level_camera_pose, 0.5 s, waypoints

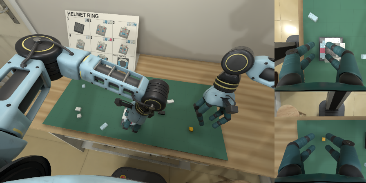R 252 425 186, -7 93 -36, -98 -1 19, 27, tips 19 -22 131, 19 21 131, -19 22 131, -19 -22 131. L -32 484 211, -37 93 8, 19 -1 98, 27, tips 19 22 131, 19 -22 131, -19 -22 131, -19 22 131. Base. Head 10 53. Camera 1355, 0 80 59, 100 0 0
R563606297493593464402499519027t500500500i500500500m500500500r500500500 L492621303463593508519499598027t500500500i500500500m500500500r500500500 B500500500 E500500

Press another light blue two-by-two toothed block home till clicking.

R563606297492593464402499519027m500501500 L492624299463593507519500598027m500499501r500501501 E501500
